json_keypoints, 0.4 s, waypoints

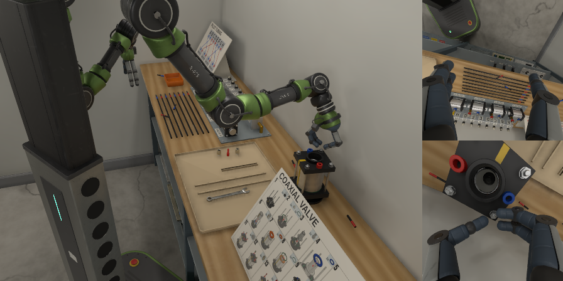R 568 -543 1047, 0 0 -100, 8 100 0, 12, tips 0 -15 129, 12 14 130, -12 14 130. L 414 320 1136, 0 0 -100, 42 91 0, 126, tips 0 75 145, 12 -74 147, -12 -74 147. Base. Camera -518 -900 1780, 65 52 -55, 63 -78 1
{"right": {"points": [568.7, -543.7, 1167.3, 566.9, -559.3, 1047.3, 569.5, -527.3, 1047.4], "thumb": [0.0, -15.1, 129.1], "index": [11.5, 14.1, 130.1], "middle": [-11.5, 13.9, 130.0]}, "left": {"points": [413.7, 319.6, 1255.9, 444.7, 385.8, 1135.9, 383.0, 253.4, 1135.9], "thumb": [0.0, 75.2, 145.4], "index": [11.5, -74.1, 146.5], "middle": [-11.5, -74.1, 146.5]}, "base": [0.0, 0.0, 0.000]}

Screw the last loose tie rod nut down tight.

{"right": {"points": [569.1, -539.2, 1164.2, 559.8, -553.3, 1044.2, 577.6, -524.7, 1044.2], "thumb": [0.0, -16.1, 129.5], "index": [11.5, 14.9, 130.4], "middle": [-11.5, 14.7, 130.3]}, "left": {"points": [413.7, 319.4, 1256.0, 444.8, 385.6, 1136.0, 383.0, 253.2, 1136.0]}}
